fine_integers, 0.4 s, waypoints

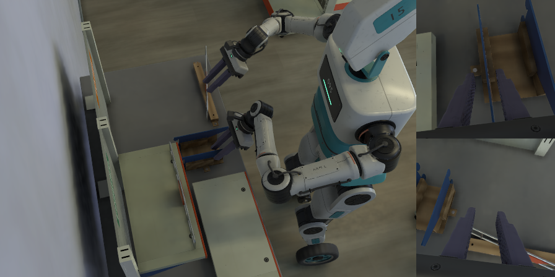R 496 -215 999, 63 15 -76, 21 -98 -1, 34. L 487 3 877, 57 8 -82, 15 -99 0, 34. Base. Camera 637 831 2341, -7 -52 -85, -99 10 2
49571,-21550,99875,-28534,-2945,-10509,3391,48697,289,87743,-29499,-2192,-9262,3376,0,0,0

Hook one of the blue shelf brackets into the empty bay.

49515,-21569,99956,-28529,-2946,-10516,3391,49367,367,86759,-29423,-2266,-9292,3376,-57,5,-3
